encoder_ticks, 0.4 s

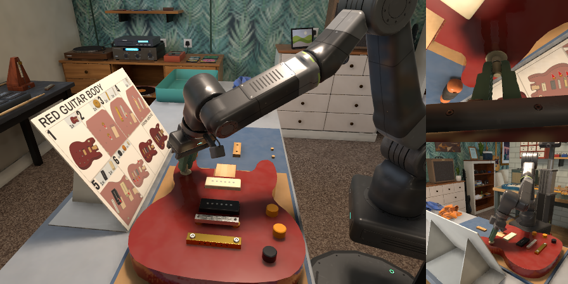R joints -40 42 72 -24 59 -101, 611 283 79, 34 -17 -92, 46 89 0, 11. Torso joints 337. Camera 307 824 471, 34 -82 -47, -92 -39 0
1592,2523,2868,1770,2723,894,11,337

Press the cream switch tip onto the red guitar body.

1593,2520,2862,1776,2732,888,0,337
